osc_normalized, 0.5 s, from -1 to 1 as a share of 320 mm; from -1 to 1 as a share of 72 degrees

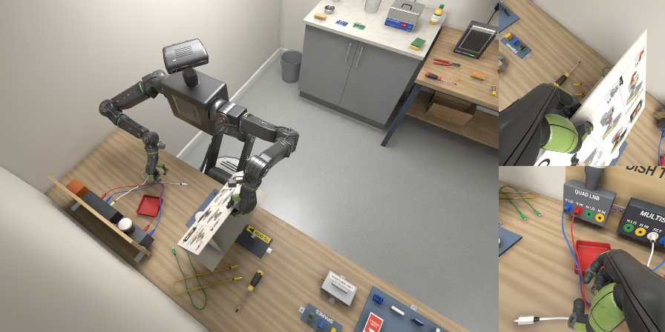R 383 -8 91, -5 44 -89, 100 8 -1, 13, tips 17 27 107, 17 67 108, 7 43 74, -10 40 66, -21 39 59. L 414 503 404, 22 -66 -72, -49 -71 50, 0, tips 22 -46 121, 23 -59 124, 6 -52 122, -10 -43 56, -22 -42 51. Base. Camera 693 840 1364, -41 -33 -85, -56 83 -5

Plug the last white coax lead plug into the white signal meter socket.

[-0.084, 0.107, -0.144, -0.023, -0.006, 0.283, 0.73, 0.000, 0.000, 0.000, 0.000, 0.000, 0.000, 0.000, 0.000, 0.000, 0.000, 0.000, 0.000, 0.000, 0.000, 0.000, 0.000, 0.000, 0.000, 0.000, 0.000, 0.000, 1.00, 0.000, 0.000, 0.000, 0.000, 0.000, 0.000, 0.000, 0.000, 0.000, 0.000, 0.000, 0.000, 0.000, 0.000, 0.000, 0.000, 0.000, 0.000]
